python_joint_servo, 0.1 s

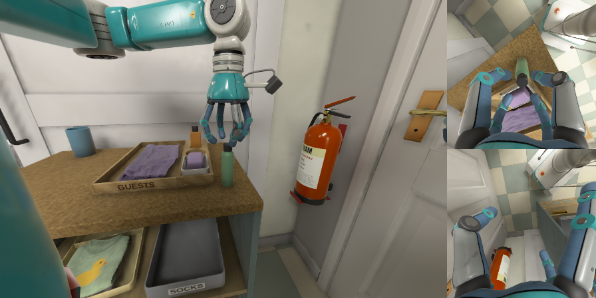R joints 110 40 -92 96 -67 78 164, 433 -71 170, 0 -1 -100, 0 100 -1, 98, tips 0 -56 123, 96 0 108, 0 56 123, -96 0 108. L joints 74 73 -63 123 -85 90 -51, 385 277 120, 0 1 -100, -45 -89 -1, 46, tips 0 29 123, 30 0 123, 0 -30 123, -30 0 123. Torso joints 436. Base. Head 43 20. Camera 145 64 209, 69 64 -34, 68 -73 0
right.servo_j([1.924, 0.697, -1.598, 1.680, -1.177, 1.359, 2.858])
right.gripper.move(0.098)
right.move_thumb(0.000, -0.056, 0.123)
right.move_index(0.096, 0.000, 0.108)
right.move_middle(0.000, 0.056, 0.123)
right.move_ring(-0.096, 0.000, 0.108)
left.servo_j([1.287, 1.281, -1.107, 2.140, -1.481, 1.569, -0.895])
left.gripper.move(0.046)
left.move_thumb(0.000, 0.029, 0.123)
left.move_index(0.030, 0.000, 0.123)
left.move_middle(0.000, -0.030, 0.123)
left.move_ring(-0.030, 0.000, 0.123)
torso.move(0.436)
base.move(0.000, 0.000, 0.000)
head.move(0.752, 0.349)

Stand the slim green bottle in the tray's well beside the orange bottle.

right.servo_j([1.923, 0.696, -1.599, 1.681, -1.178, 1.357, 2.858])
right.gripper.move(0.099)
right.move_index(0.097, 0.000, 0.108)
right.move_ring(-0.097, 0.000, 0.108)
left.servo_j([1.257, 1.269, -1.148, 2.146, -1.532, 1.526, -0.889])
left.gripper.move(0.040)
left.move_thumb(0.000, 0.026, 0.123)
left.move_index(0.025, 0.000, 0.123)
left.move_middle(0.000, -0.026, 0.123)
left.move_ring(-0.026, 0.000, 0.122)
torso.move(0.437)
